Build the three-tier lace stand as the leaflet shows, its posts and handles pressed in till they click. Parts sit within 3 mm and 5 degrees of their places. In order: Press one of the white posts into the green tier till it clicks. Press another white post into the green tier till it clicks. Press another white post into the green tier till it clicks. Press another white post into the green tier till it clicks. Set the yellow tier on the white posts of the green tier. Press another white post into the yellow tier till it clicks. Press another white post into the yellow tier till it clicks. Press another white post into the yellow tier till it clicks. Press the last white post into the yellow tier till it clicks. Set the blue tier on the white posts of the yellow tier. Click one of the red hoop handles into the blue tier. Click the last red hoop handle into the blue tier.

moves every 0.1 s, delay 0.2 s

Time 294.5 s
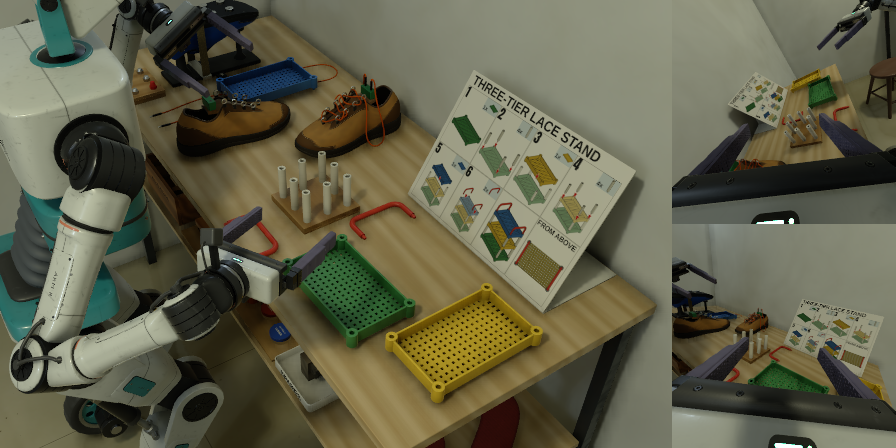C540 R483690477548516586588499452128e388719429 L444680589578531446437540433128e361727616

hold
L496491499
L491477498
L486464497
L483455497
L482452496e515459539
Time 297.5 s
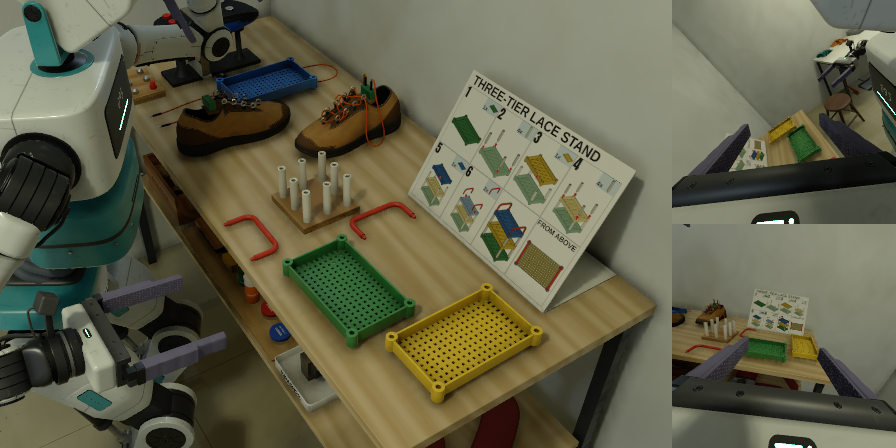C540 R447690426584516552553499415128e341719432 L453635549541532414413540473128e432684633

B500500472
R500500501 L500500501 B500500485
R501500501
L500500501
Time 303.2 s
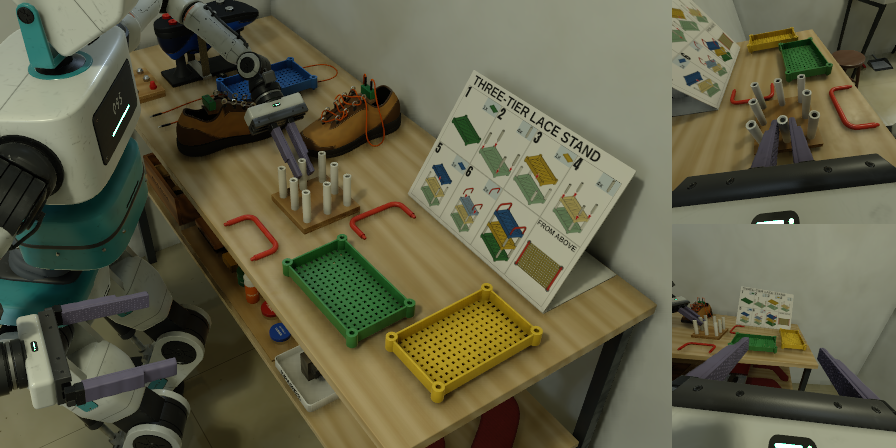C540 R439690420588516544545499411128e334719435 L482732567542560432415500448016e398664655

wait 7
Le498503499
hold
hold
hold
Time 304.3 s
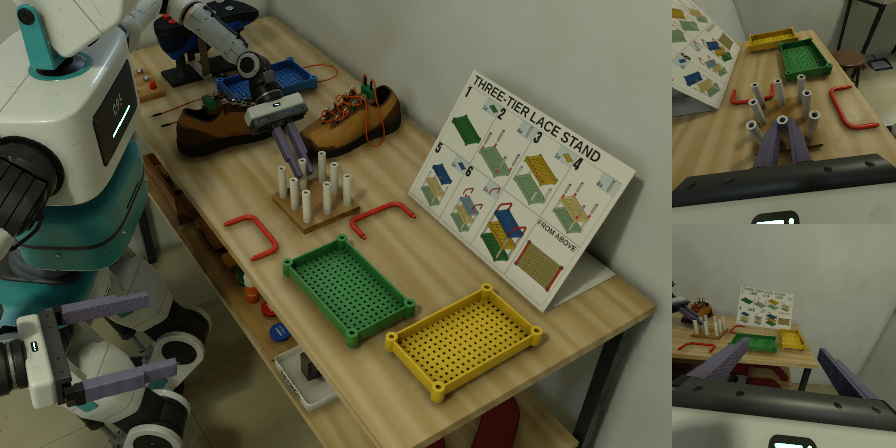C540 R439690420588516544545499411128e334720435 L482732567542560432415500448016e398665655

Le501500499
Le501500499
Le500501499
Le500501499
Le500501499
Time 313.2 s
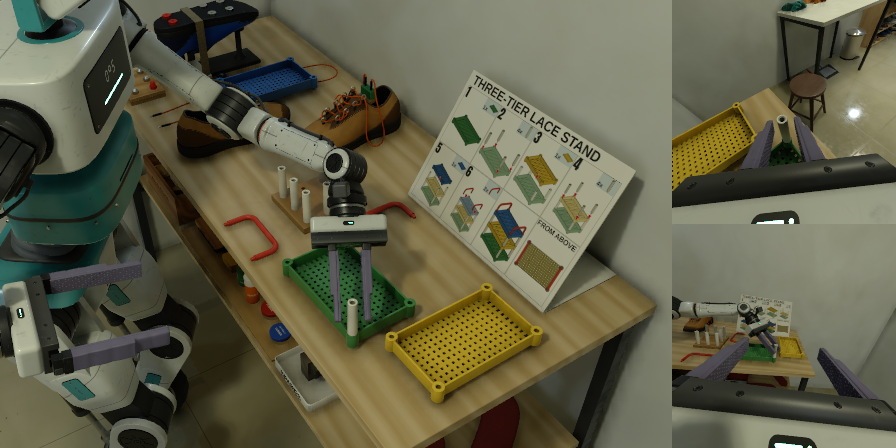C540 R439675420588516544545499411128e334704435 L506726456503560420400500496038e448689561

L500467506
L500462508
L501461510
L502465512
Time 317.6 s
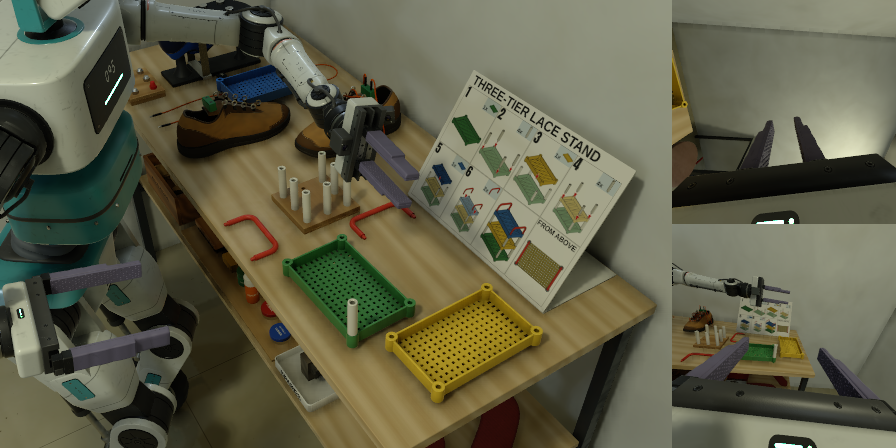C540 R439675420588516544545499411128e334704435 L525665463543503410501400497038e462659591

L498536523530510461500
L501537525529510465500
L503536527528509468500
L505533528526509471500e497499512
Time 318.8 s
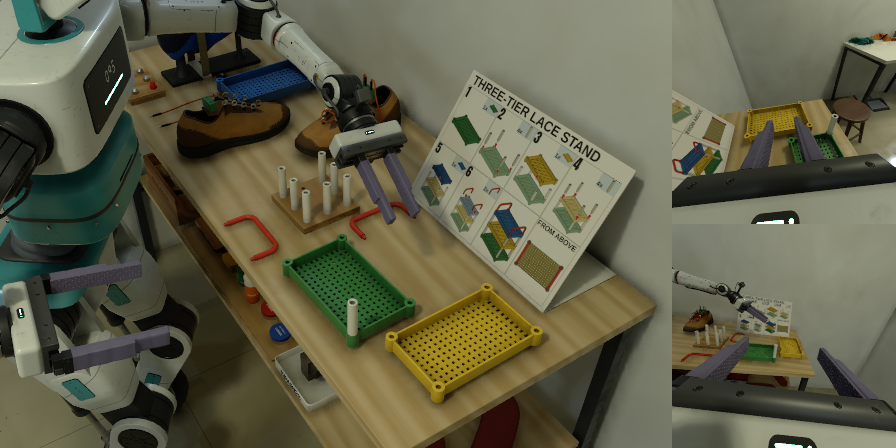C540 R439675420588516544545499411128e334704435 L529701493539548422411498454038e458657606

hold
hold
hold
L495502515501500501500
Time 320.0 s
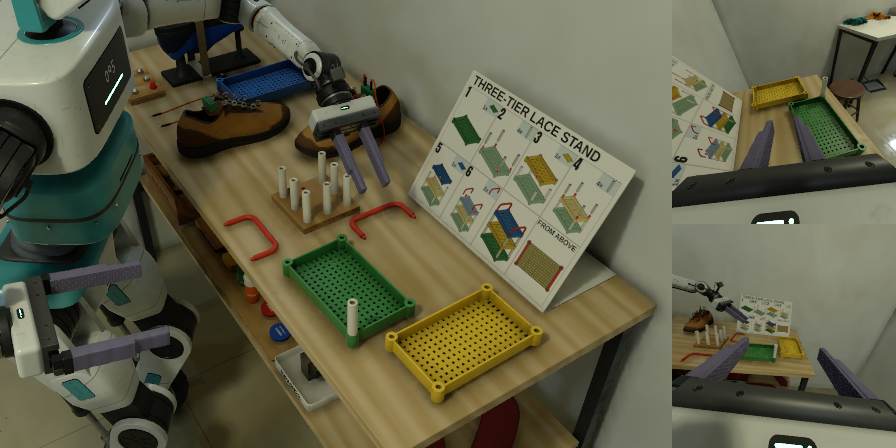C540 R439675420588516544545499411128e334704435 L515707527537553423410500457038e440659633

L477509547501502501500
L477508547502502501500
L477508548502502501500
L478508548502502501500
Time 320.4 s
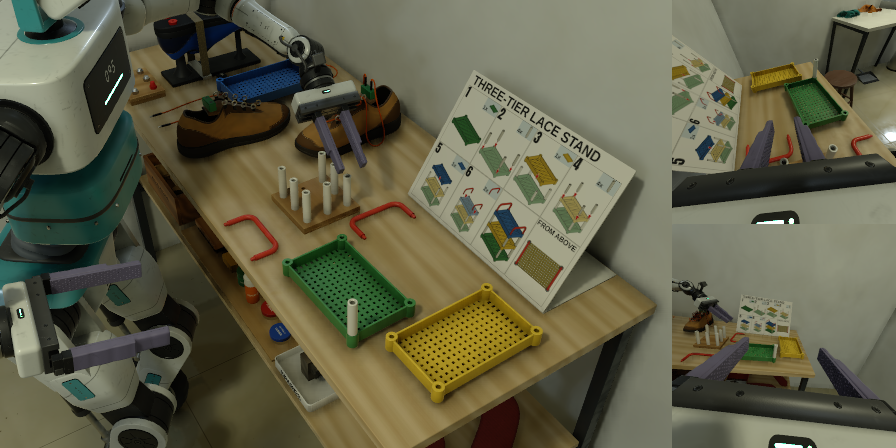C540 R439675420588516544545499411128e334704435 L505711548534555424409500459038e424659645

L478509547
L477509547501502501500
L477509547502502502500
L479511544502502501500
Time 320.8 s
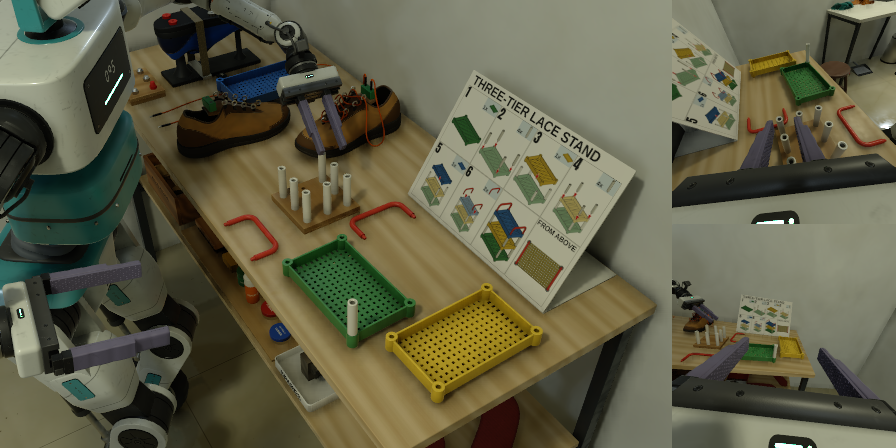C540 R439675420588516544545499411128e334704435 L495714569532557424408500461038e408656652

L483514537
L493517515501501501500
L502518494
L504512489
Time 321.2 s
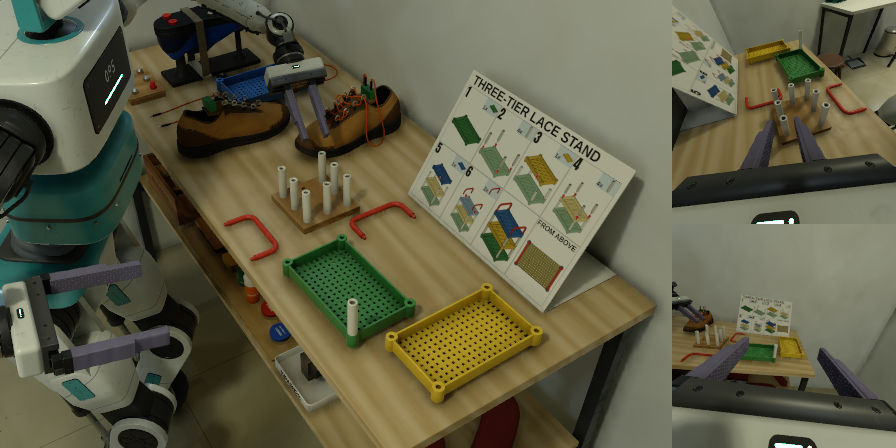C540 R439675420588516544545499411128e334704435 L488720584530559425407500463038e401653654

hold
hold
hold
L504511491500500499500
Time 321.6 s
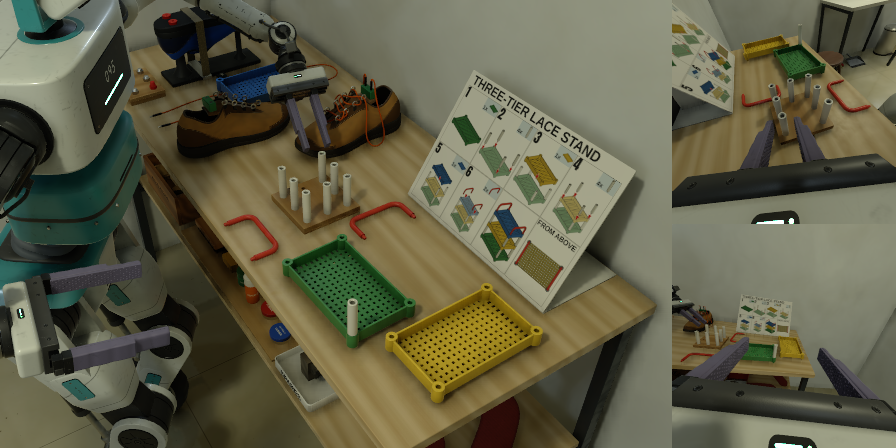C540 R439675420588516544545499411128e334704435 L489723581529559425407499463038e403654654

L508521483
L508522482e517510494
L506516486e513507495
L504507492
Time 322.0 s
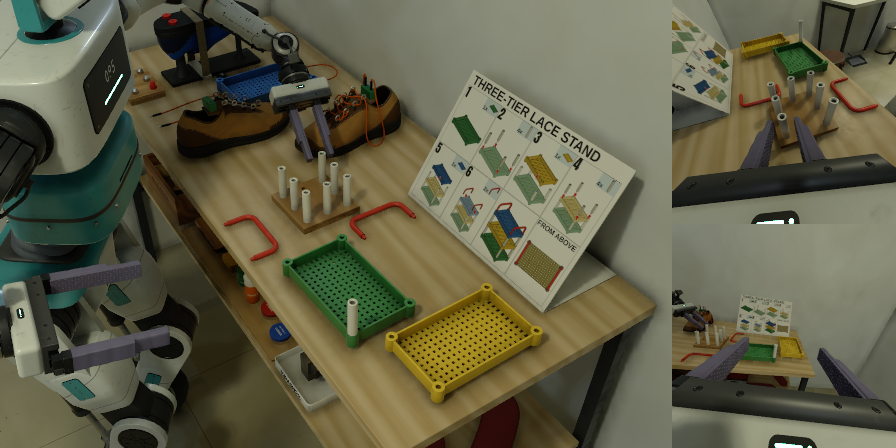C540 R439675420588516544545499410128e334704435 L491730575530559425407500463038e408658652

hold
L500500500
L500500500500500500462
hold
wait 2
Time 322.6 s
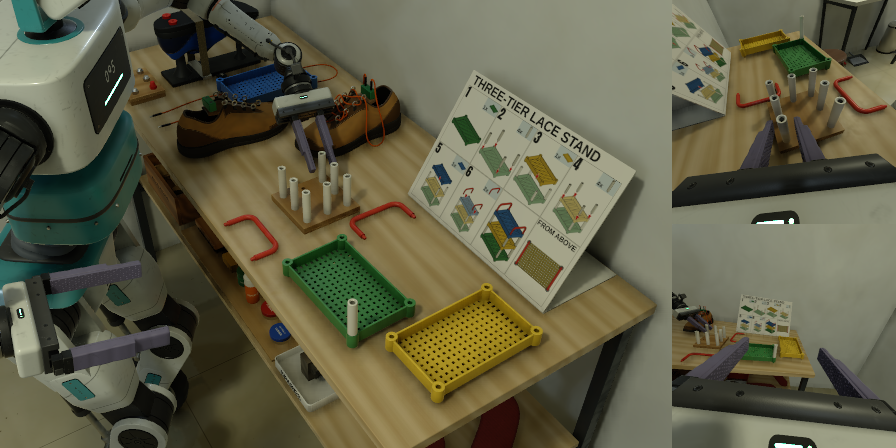C540 R439675420588516544545499411128e334704435 L492732573530559425407500463038e410660651

hold
hold
hold
hold
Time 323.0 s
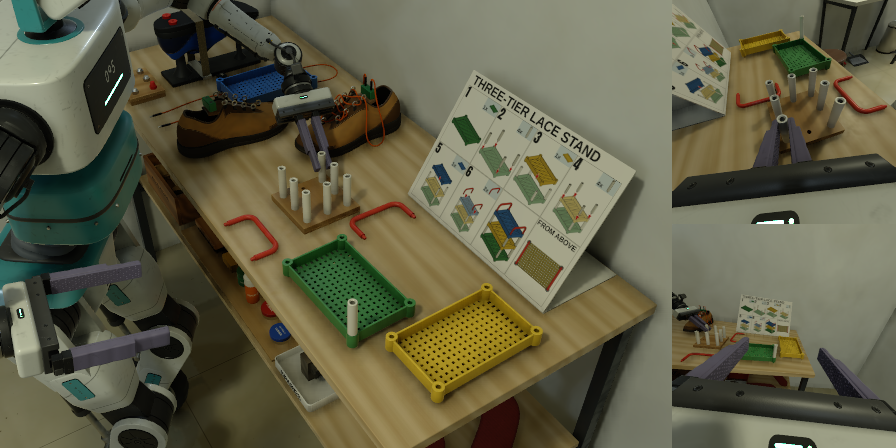C540 R439675420588516544545499411128e334704435 L492732573530559425407500463016e410660651

L500490500
L500479500
L498468496500499500500
L496461489500498500500
L496461479500497500500
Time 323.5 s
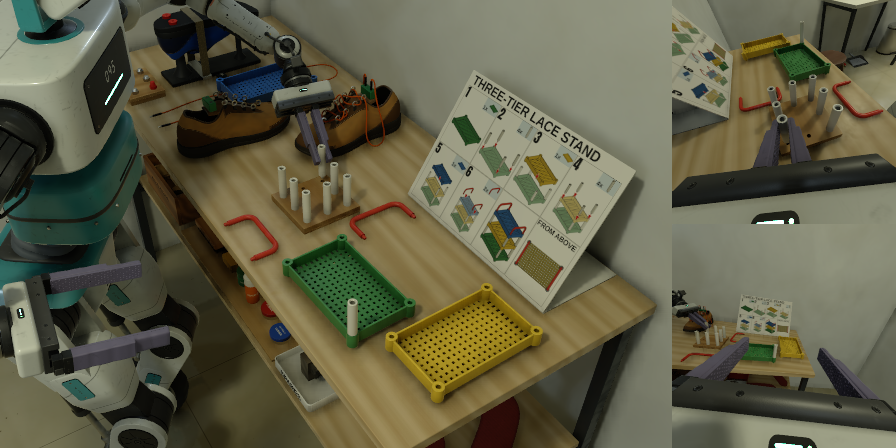C540 R439675420588516544545499411128e334704435 L492724573530559425407500463016e408656652

L498465470500496500500
L505474462500496500500
L512482456499496500500
L517489453499495500500
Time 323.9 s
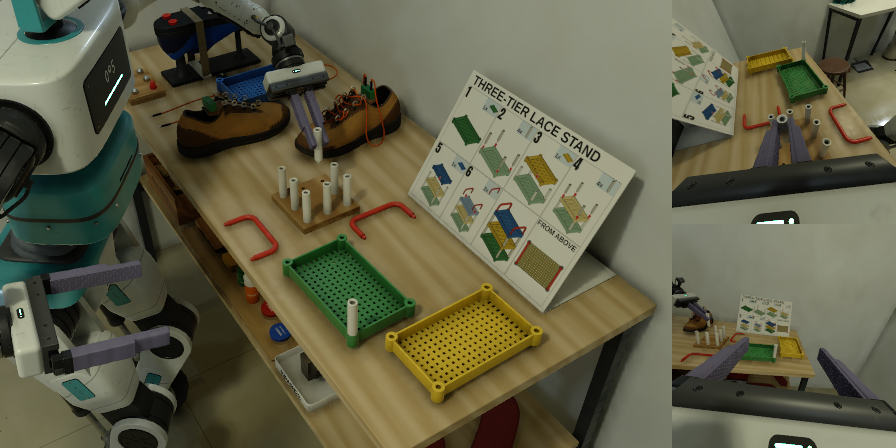C540 R439675420588516544545499410128e334704435 L492709560534559427409501458016e409653652

L519492453499495500500e540502482
L520495453500495500500e542502478
L521496454500495500500
L521498454500495500500
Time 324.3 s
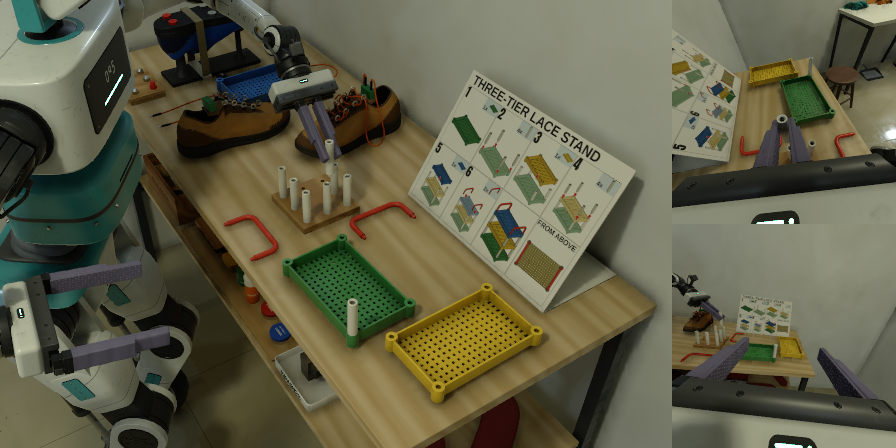C540 R439675420588516544545499410128e334704435 L500705539539559429412500452016e426655645

L522499455500495500500
L522500455500495500500
L523503456500495500500
L524505456499495500500e530510458
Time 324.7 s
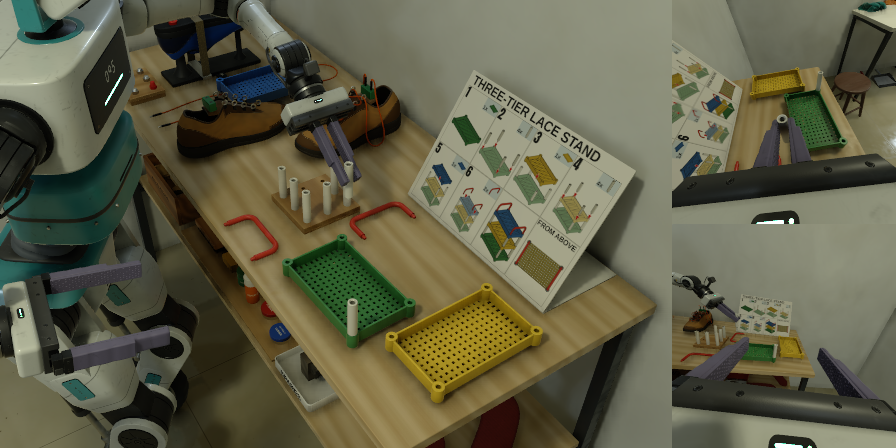C540 R439675420588516544545499410128e334704435 L509704519543559432416500446016e443659630

L524507456499495500500
L524509457500495499500
L525512458500495499500
L526514459500495500500
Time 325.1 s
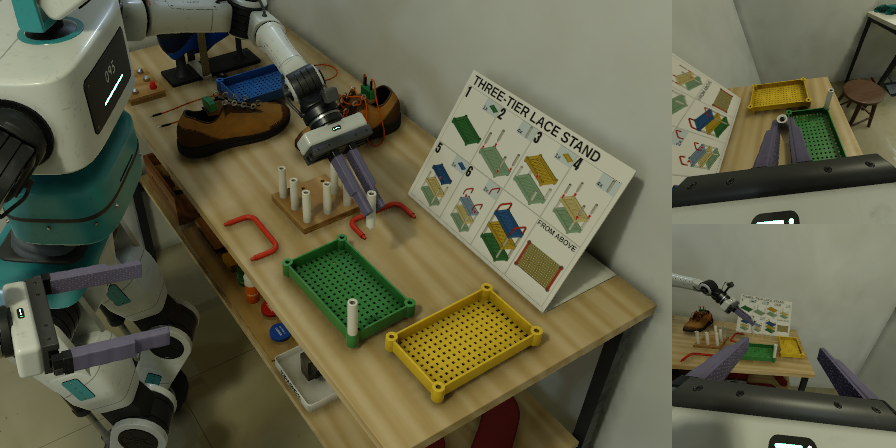C540 R439675420588516544545499410128e334704435 L519707499548559435419500441016e454664611

L526517461500495500500
L524519463500495500500e508509451
L522522466500496500500e504507454
L515524478500497500500
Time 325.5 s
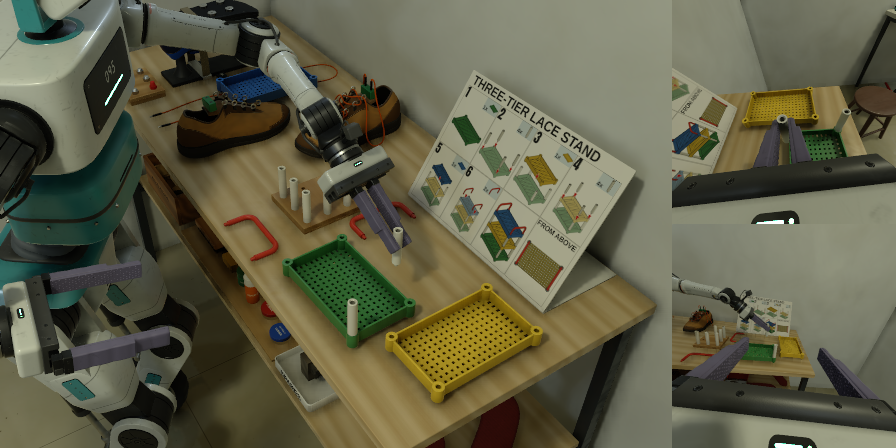C540 R439675420588517544545499410128e334704435 L530713481552559438423500436016e460668589

L507524491
L503516499500499500500
hold
hold
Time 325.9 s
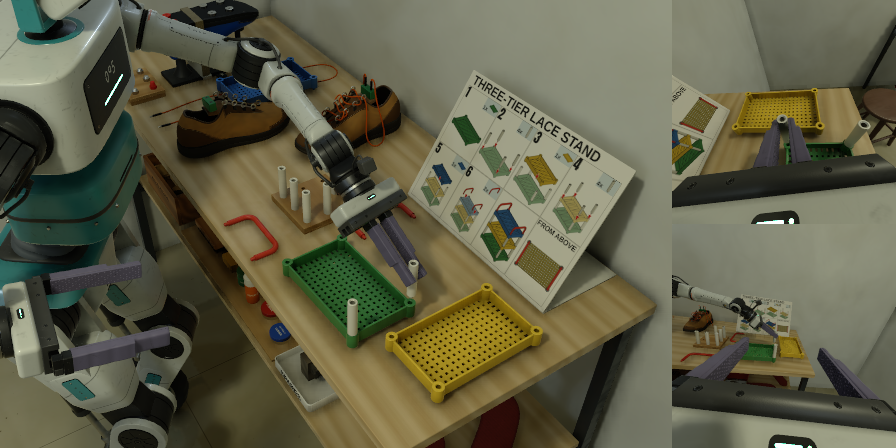C540 R439675420588516544545499411128e334704435 L534722474554559439425500434016e459672579

hold
hold
hold
L500500501
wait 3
L500504500
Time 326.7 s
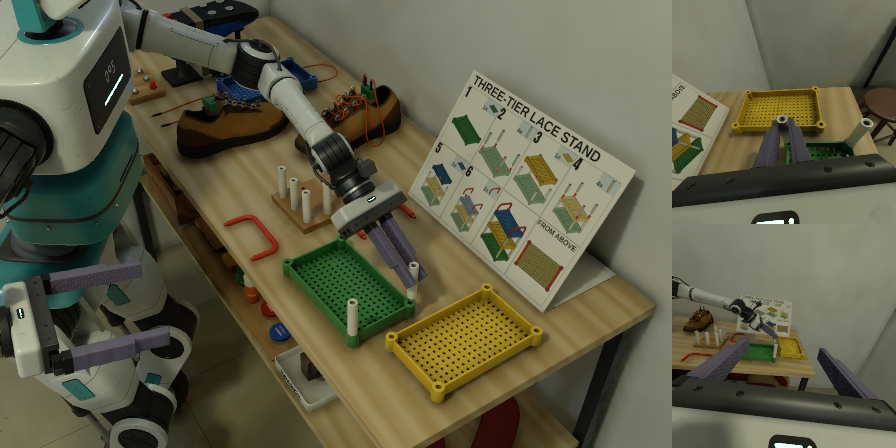C540 R439675420588516544545499411128e334704435 L534722475554559440425500434016e459672579

L499507501
L499509500
L499509500
L499511500
L500511500501500501500
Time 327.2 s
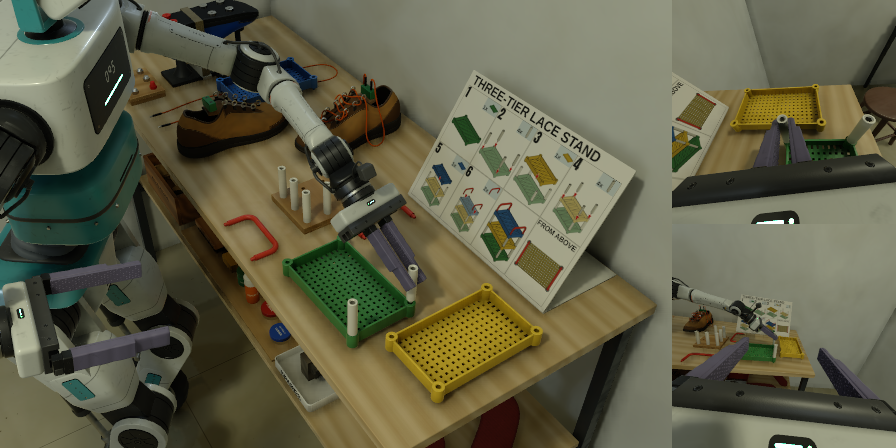C540 R439675420588516544545499411128e334704435 L534724475554559439425500434016e459673579

L500515501502500502500
L500521502502500503500
L499526502503500504500
L499530502504499504500
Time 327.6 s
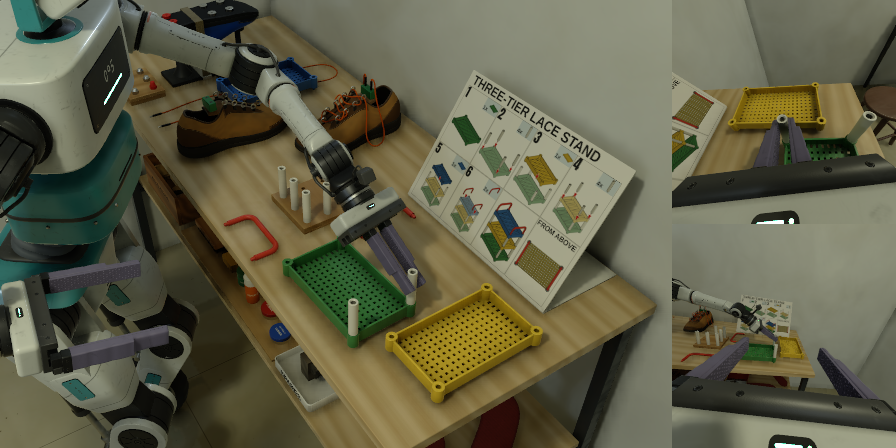C540 R438675420588516544545499411128e334704435 L534726475553559439425500434016e458674578

L499530502
L498530503
hold
hold
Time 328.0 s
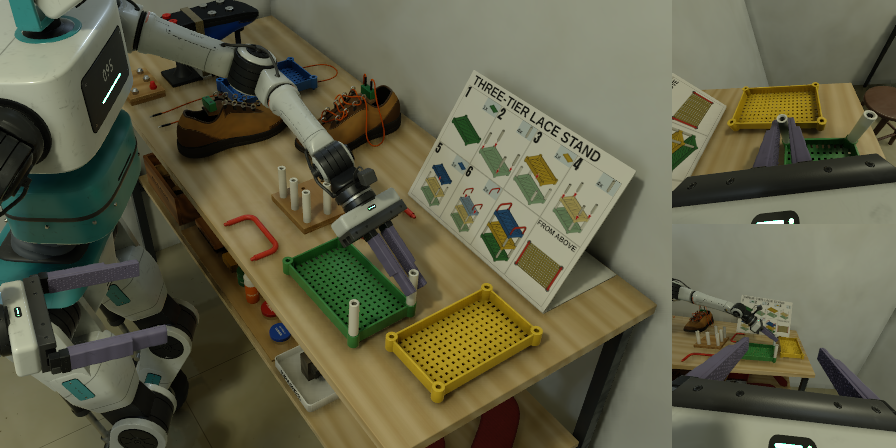C540 R438675420588516544545499411128e334704435 L534727474554559439425500434016e458674577

L498522503503500503500
L498514503502500502500
L498508503501499501500
L499503502501499501523
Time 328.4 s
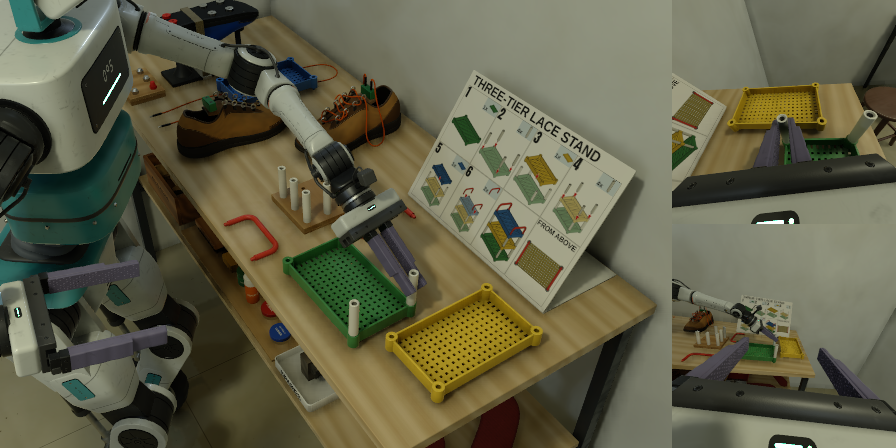C540 R438675420588516544545499410128e334704435 L534727474554558439425500434016e458675578

L499501501
hold
hold
hold
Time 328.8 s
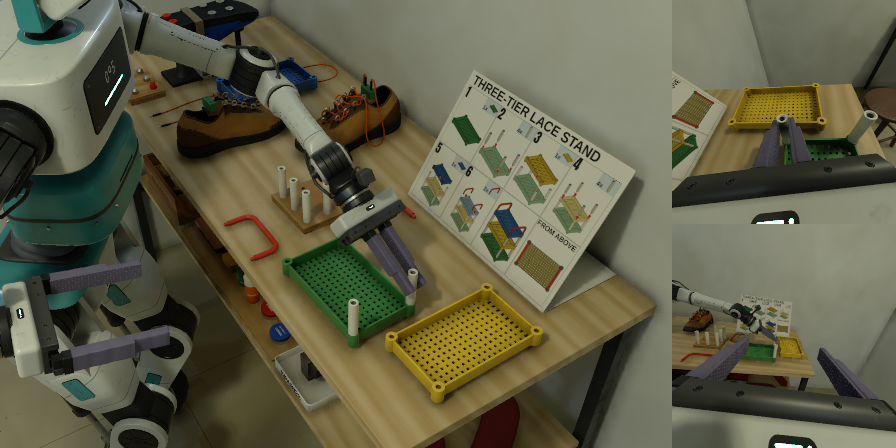C540 R439675420588516544545499411128e334704435 L534727475554558439425500433036e458675579

hold
hold
L498484503e504490507
L496468506
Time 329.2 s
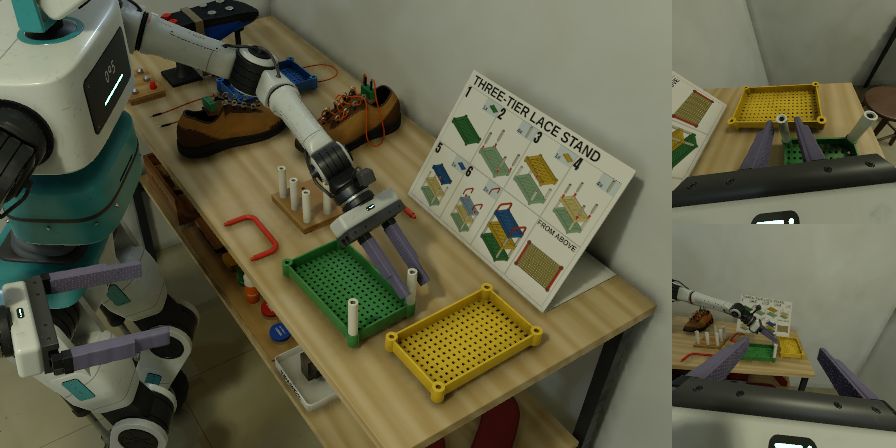C540 R439675420588516544545499411128e334704435 L534727475554559440425500433039e458675579

L490464513500502500500
L484470521500503500500
L478483532500505500500
L472496540501507501500
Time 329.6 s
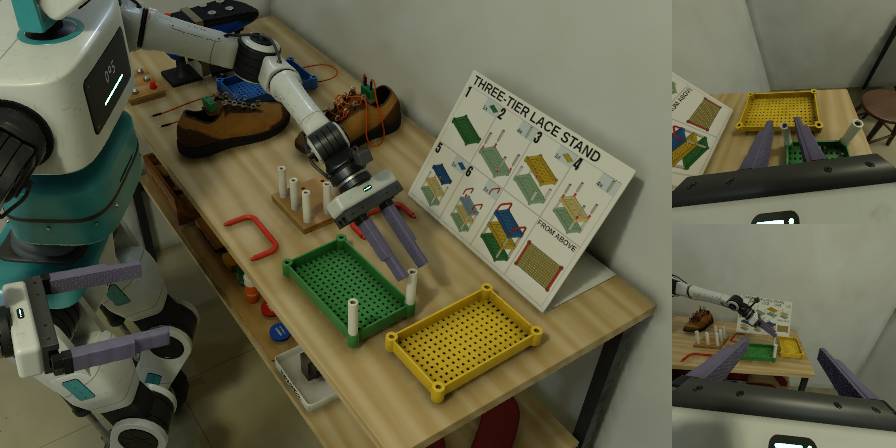C540 R439675420588516544545499411128e334704435 L531714479553559439424500435039e460668589

L469503545501508501500e485493553
L468504546501508501500e481491553
L468504545501508501500e478490550
L468504545501508501500e474489548
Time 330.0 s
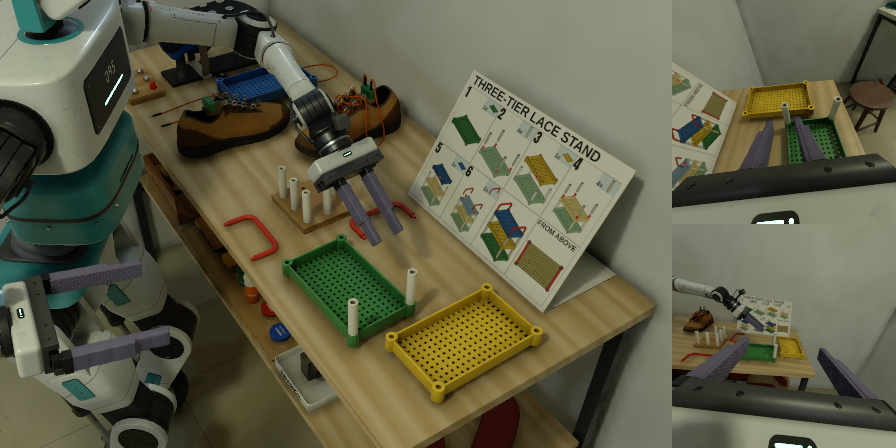C540 R439675420588516544545499411128e334704435 L519712497547560435419501442039e454665612

L469504545500508501500e471487545
L469504546500508501500
L469504546501508501500
L469504545501508501500
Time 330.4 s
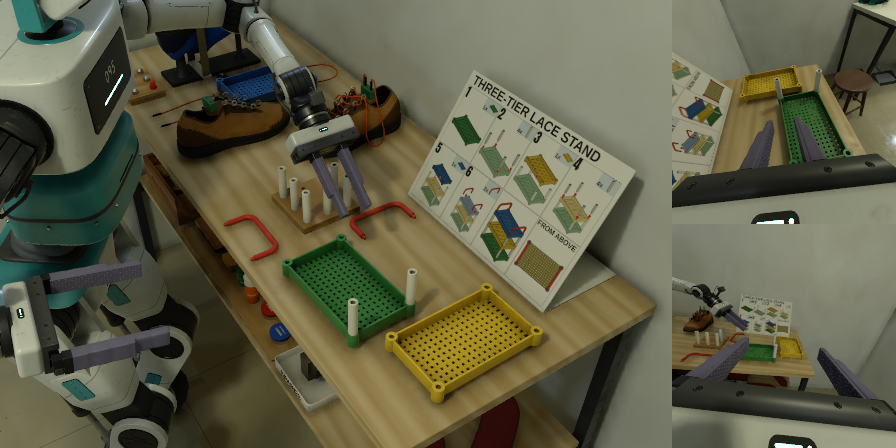C540 R439675420588516544545499411128e334704435 L505713517539560430413500451039e441660631

L469503545501508501500
L468504546501507501500
L469504546500507501500
L469503546500508501500
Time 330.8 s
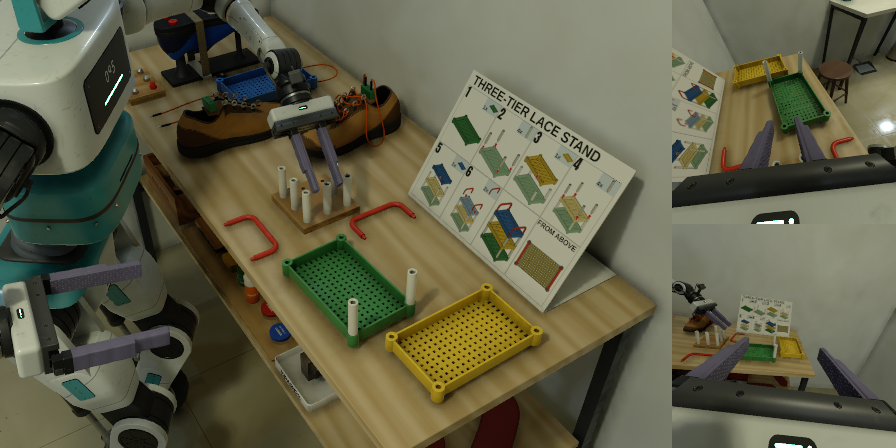C540 R439675420588516544545499411128e334704435 L492714537531562428408500461039e423657646

L469503546501508500500
L469504546501508500500
L469507545501508501500
L473510540500507501500
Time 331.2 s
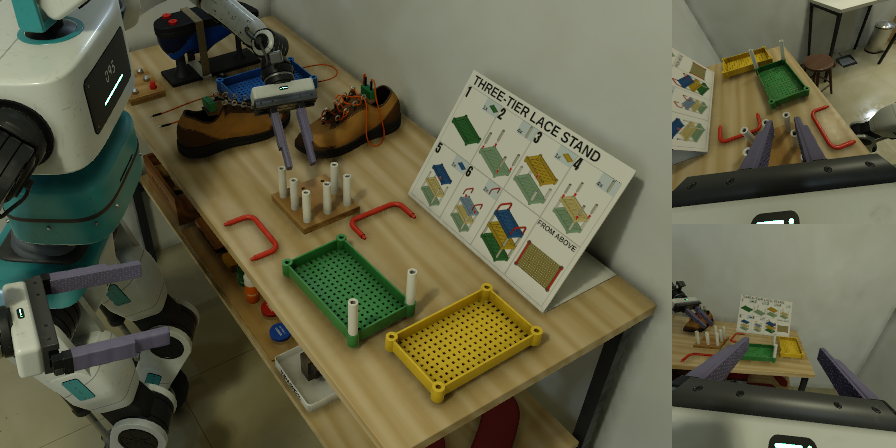C540 R439675420588516544545499411128e334704435 L478715557523563425404501471039e404652654

L484516519500505501500
L495520497
L500515492
L500505497
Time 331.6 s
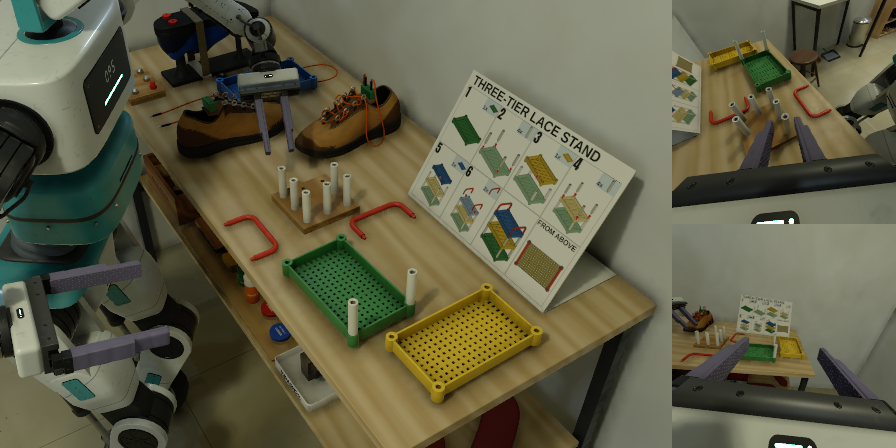C540 R439675420588516544545499411128e334704435 L469721569516563424402500480039e399650655

L500500500
hold
L501502499
L503511491
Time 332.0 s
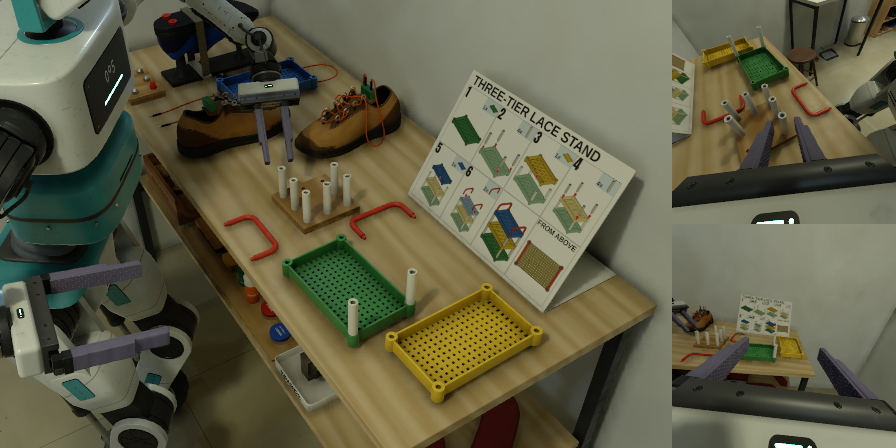C540 R439675420588516544545499411128e334704435 L469723568516563424402500480039e399651655

L504520483
L504520481500501499500
L503516485
L501509492500500500500
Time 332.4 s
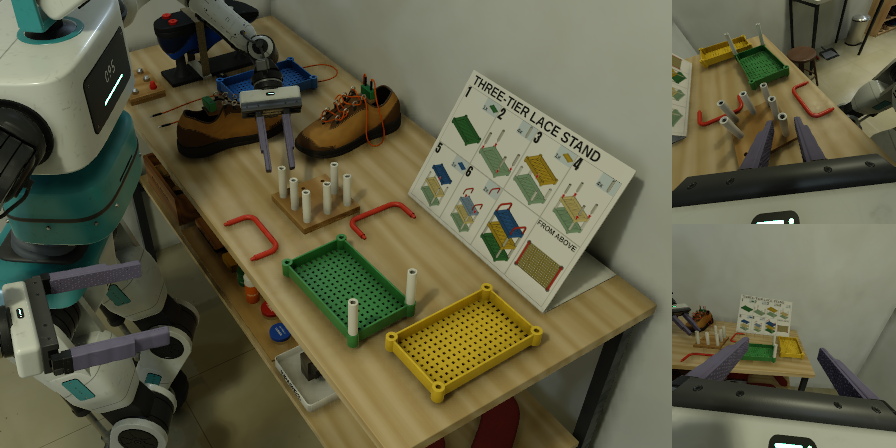C540 R439675420588516544545499410128e334704435 L470729563515563424402500480039e405655653

hold
hold
L500500500500500500462
hold
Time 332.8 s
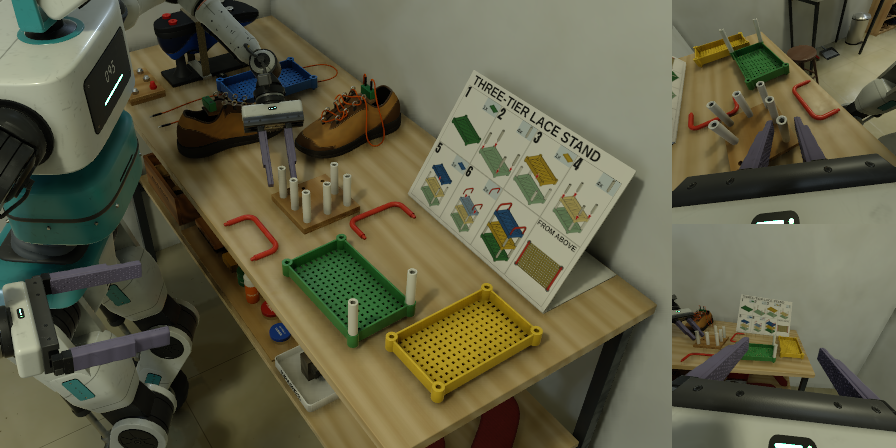C540 R439675420588516544545499411128e334704435 L471732560515563424402500480039e407657653

hold
hold
hold
hold
hold
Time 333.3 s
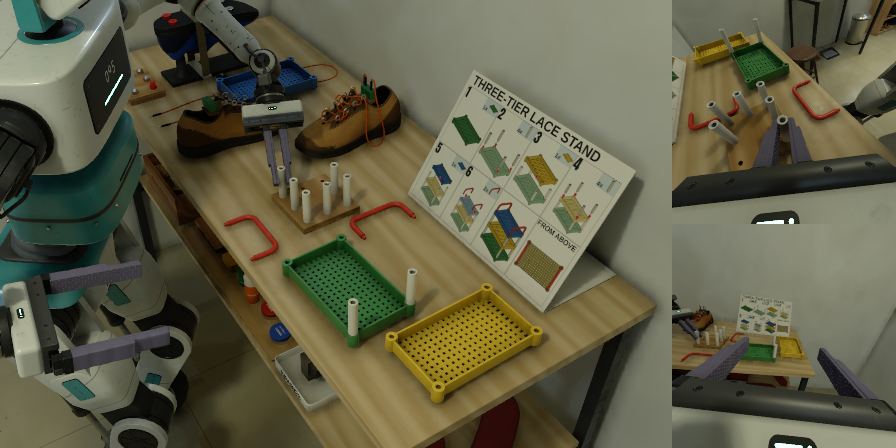C540 R439675420588516544545499411128e334704435 L471732560515563424402500480016e407657652

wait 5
L500490500
L500480498
L498472491
L496470482
L497476469e512498497
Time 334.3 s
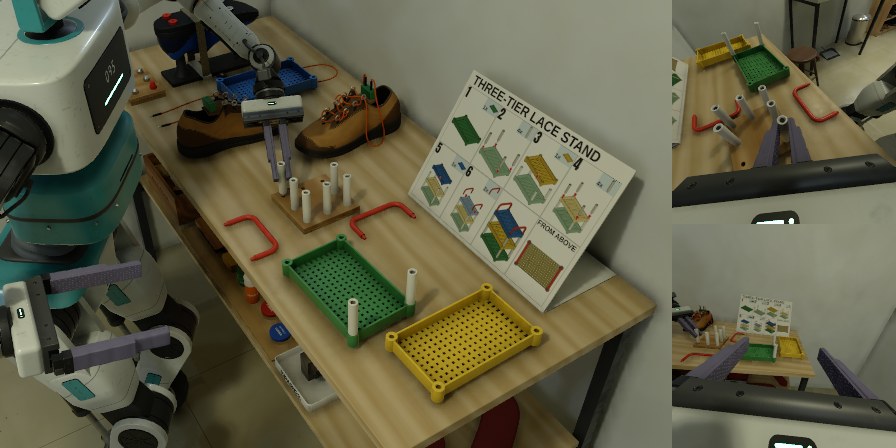C540 R439675420588516544545499411128e334704435 L471726559515563424402500480016e405654653

L499486457500500500500e526503492
L501491451
L502493451
L503495451
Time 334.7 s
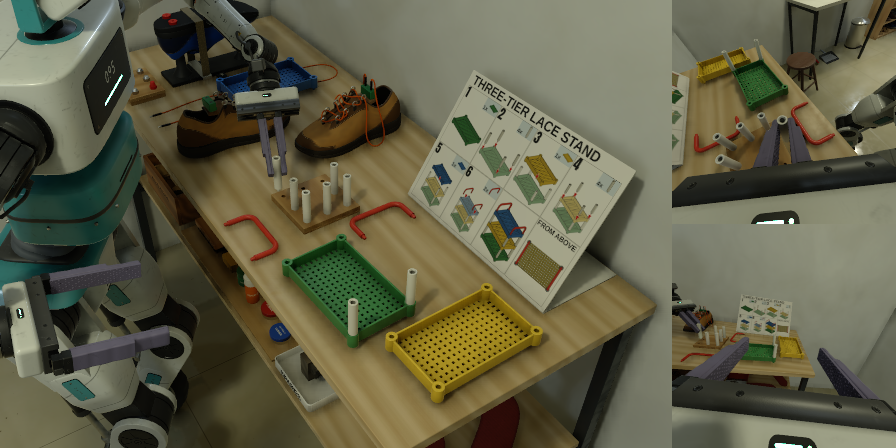C540 R439675420588516544545499410128e334704435 L470717544515563424402500481016e415655650

L505497451
L508498451
L510500452
L511503454e536509464
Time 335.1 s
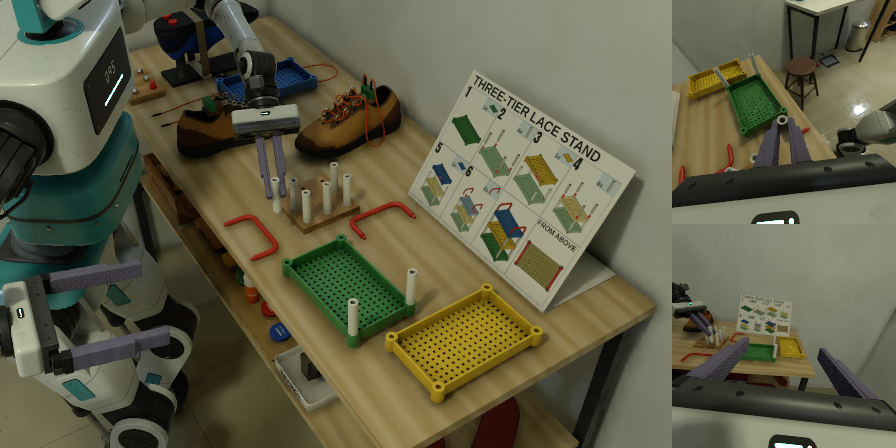C540 R439675420588516544545499410128e334704435 L471715525515563424402500481016e429658642

L510508459e530509465
L507514473
L503519488
L501513497
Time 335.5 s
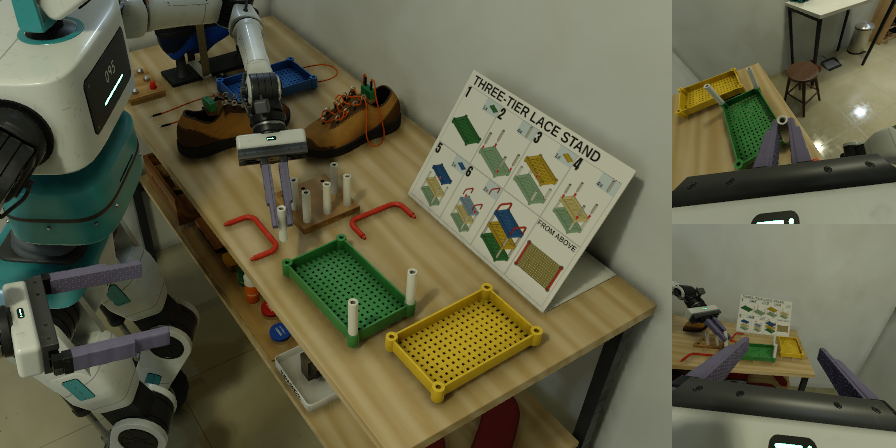C540 R439675420588517544545499410128e334704435 L475718503515563424402500481016e446664625

L500505500
hold
hold
L501504501
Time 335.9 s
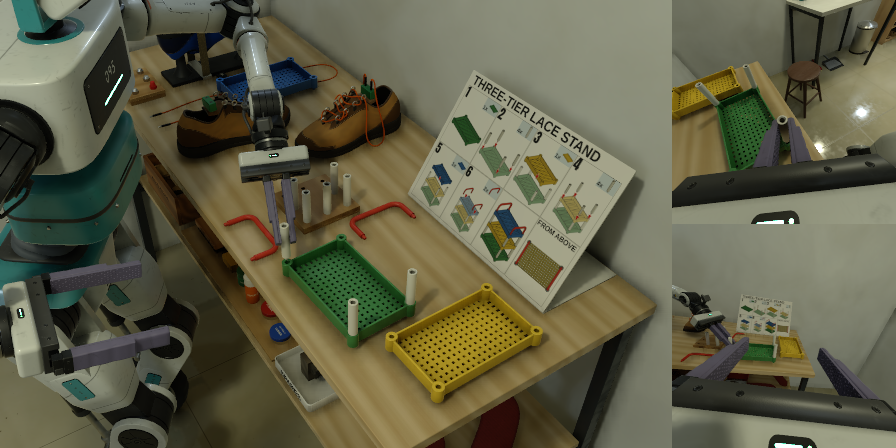C540 R439675420588516544545499411128e334704435 L476722501515563424402500481016e446666624

L501508502
L500510501
L500509501
L500510500
L500512500501499500500
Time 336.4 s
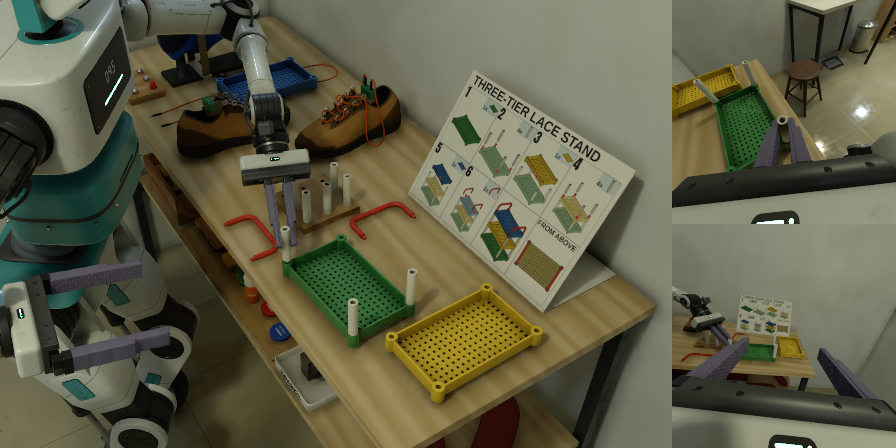C540 R439675420588516544545499411128e334704435 L476725501515563424402500481016e445668624

L499516501503499501500
L499521502504500502500
hold
L500521502
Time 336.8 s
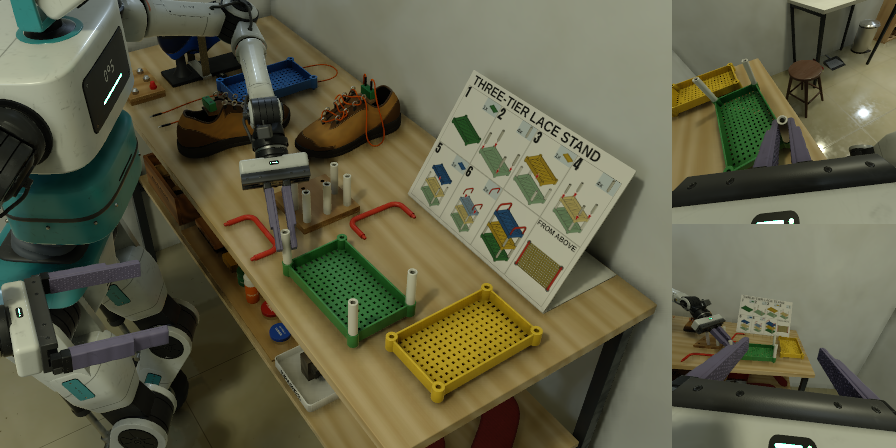C540 R438675420588516544545499411128e334704435 L476726501516563424402501480016e445669623

hold
hold
L500512502502500501500
L500504501500500500523
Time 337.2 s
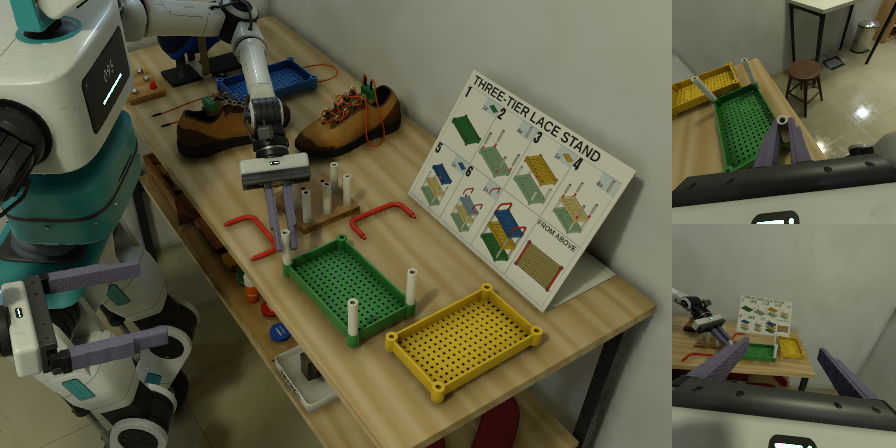C540 R438675420588516544545499411128e334704435 L476726501516563424402500480016e445669623

L500503501
hold
hold
hold
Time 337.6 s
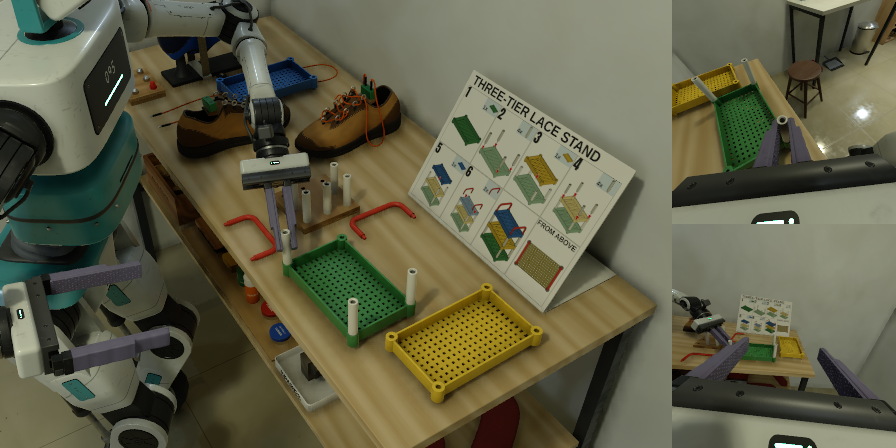C540 R439675420588516544545499411128e334704435 L476727501515562423402500480026e445669624

L500499500
hold
hold
hold
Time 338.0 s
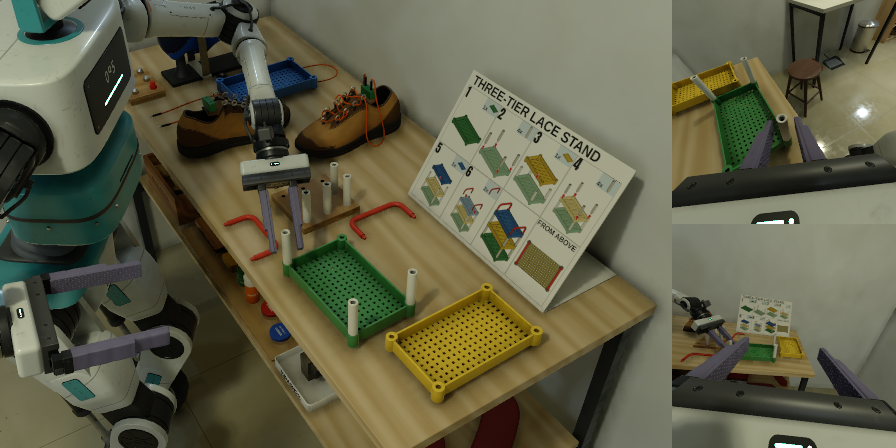C540 R439675420588516544545499411128e334704435 L476727501516563424402500480039e445669624

L499486502e501490504
L499471505e500482508
L499464512e496479513
L498467519e490479519
L498482532
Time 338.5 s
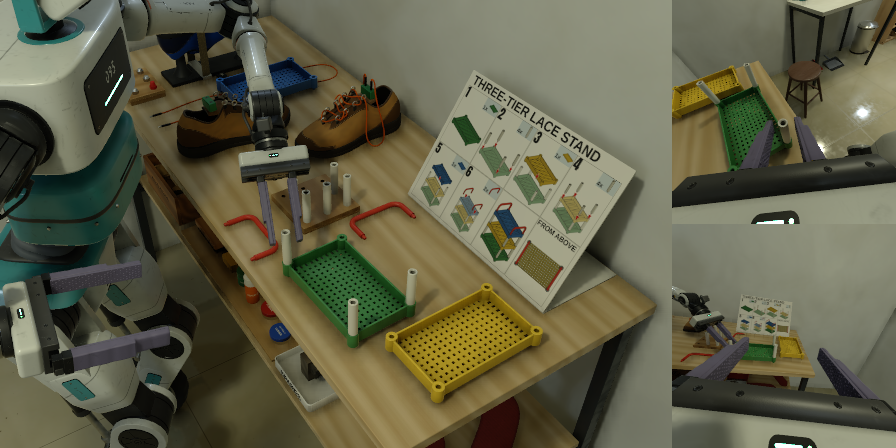C540 R439675420588516544545499411128e334704435 L476719503516563424402500480039e444663627

L499497543
L499505549
L499506549
L499506549
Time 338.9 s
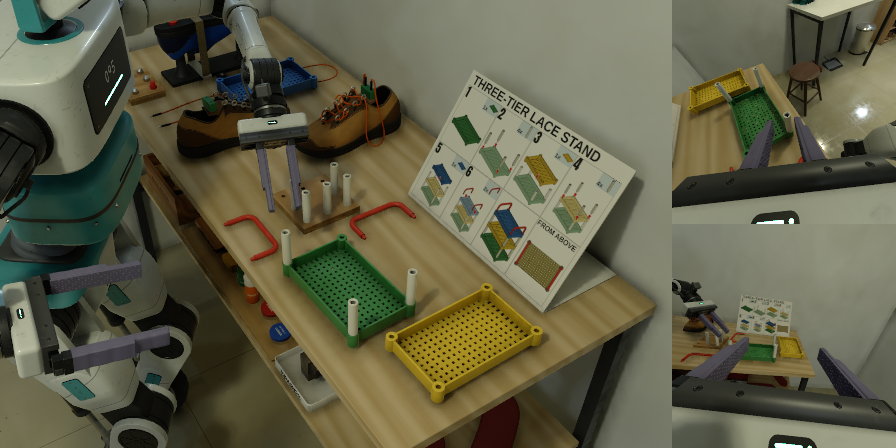C540 R439675420588516544545499411128e334704435 L475712519516563424402500480039e432658640

L499506549
L499506549
L499506548
L499509546
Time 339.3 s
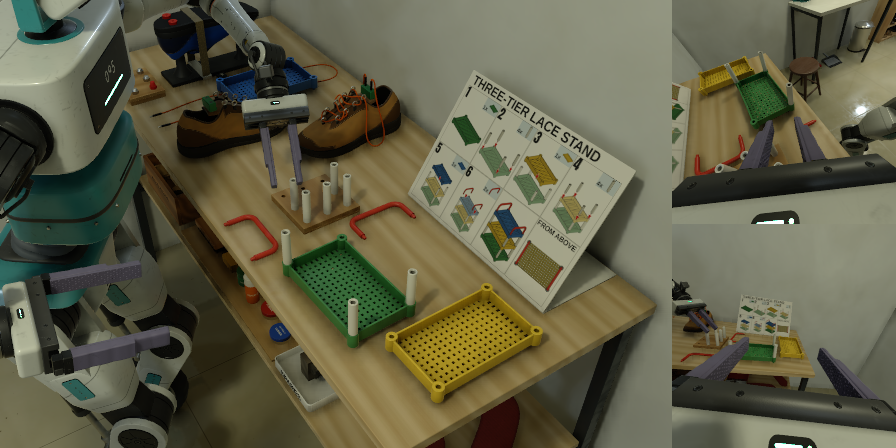C540 R439675420588516544545499411128e334704435 L475715541516562424402500480039e416656650

L500512540501500501500
L502516519
L502518498
L501512492
